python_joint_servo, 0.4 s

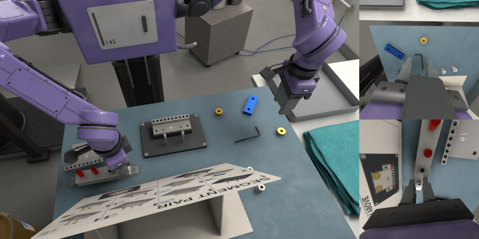R joints 120 18 50 90 -37 -75 -35, 525 -80 941, 0 0 -100, -94 -34 0, 21. L joints 161 47 9 100 -27 -85 118, 481 397 1040, 0 0 -100, 98 -19 0, 38. Torso joints 743. Base. Camera 817 40 1537, -57 10 -81, 21 98 -2
right.servo_j([2.091, 0.318, 0.874, 1.575, -0.653, -1.309, -0.604])
right.gripper.move(0.021)
left.servo_j([2.813, 0.828, 0.163, 1.753, -0.471, -1.480, 2.063])
left.gripper.move(0.038)
torso.move(0.743)
base.move(0.000, 0.000, 0.000)

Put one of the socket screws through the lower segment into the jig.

right.servo_j([2.089, 0.317, 0.873, 1.574, -0.654, -1.308, -0.605])
right.gripper.move(0.000)
